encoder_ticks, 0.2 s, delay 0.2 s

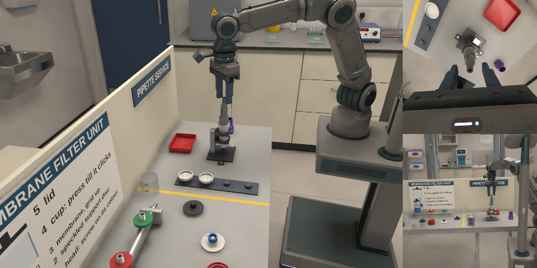R joints -52 27 -22 75 10 80 164, 497 333 224, 0 0 -100, 72 -70 0, 49. Torso joints 422. Camera 253 1236 612, 30 -82 -49, -95 -33 -3
1459,2356,1798,2906,2161,2955,3918,49,422

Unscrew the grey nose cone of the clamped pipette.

1448,2373,1791,2986,2173,2859,3965,46,422
